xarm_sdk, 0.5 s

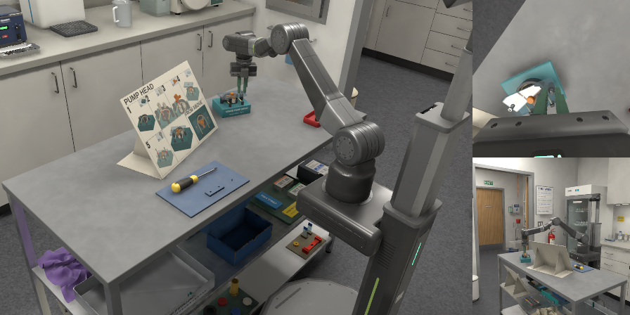R 760 -182 94, 0 0 -100, -58 -82 0, 14. Base. Camera -496 1096 901, 59 -60 -54, -68 -73 6
arm.set_servo_cartesian([759.7, -182.0, 93.6, 179.9, 0.1, -35.2])
arm.set_gripper_position(108)
base.move(0.0, 0.0, 0.0)

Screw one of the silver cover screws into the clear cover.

arm.set_servo_cartesian([759.5, -182.0, 93.6, 180.0, 0.0, -47.7])
arm.set_gripper_position(0)
base.move(0.1, 0.0, 0.0)
